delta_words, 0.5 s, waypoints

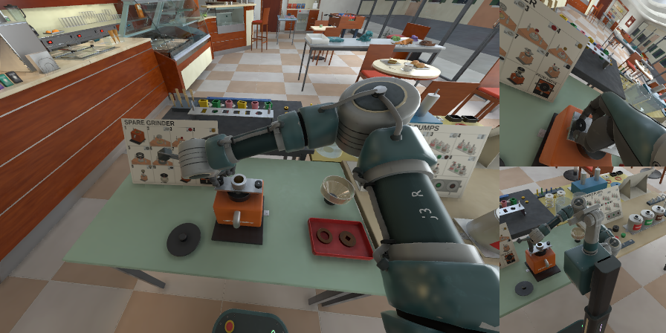R -102 437 357, -2 100 0, 26 1 96, 9, tips 16 31 124, 16 65 125, 7 45 63, -10 43 56, -22 42 51. Base. Head 6 46. Camera 638, 0 72 69, 100 0 0

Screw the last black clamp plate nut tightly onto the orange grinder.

R left 2 tipnear 1 cw 63 tipright 1 close 9t502517495i501483495m500500500r501500500l501499501 B500500500 E500497
